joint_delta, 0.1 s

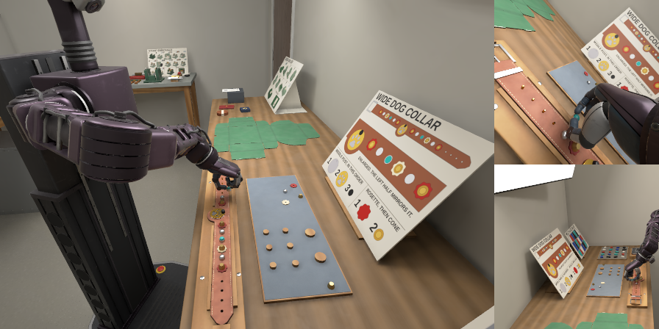R joints 94 26 -113 129 39 -65 89, 403 31 922, 0 0 -100, 86 52 0, 3, tips 14 27 90, 15 49 92, 5 37 58, -8 34 51, -18 34 46. Torso joints 671. Camera 642 -545 1339, -26 84 -48, 96 28 -4

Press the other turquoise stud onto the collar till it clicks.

R474476501528472454537497t500502499i500497499m500500501r500500500l500500500
